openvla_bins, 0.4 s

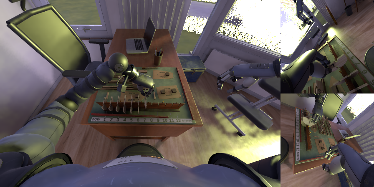R 369 -22 403, -1 58 82, -76 -54 37, 20, tips 15 29 125, 24 64 125, 6 64 125, -10 40 66, -21 39 60. L 30 3 504, 4 55 83, -100 1 4, 0, tips 15 -38 125, 24 -53 126, 5 -53 126, -10 -43 56, -22 -42 51. Base. Head 0 54. Camera 568, 0 -58 -82

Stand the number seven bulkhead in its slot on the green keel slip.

128 128 128 128 128 128 53 128 128 128 128 128 128 128 128 128 128 128 128 128 128 128 128 142 148 130 130 127 0 128 128 128 128 128 128 128 128 128 128 128 128 128 128 128 128 128 128 128 128
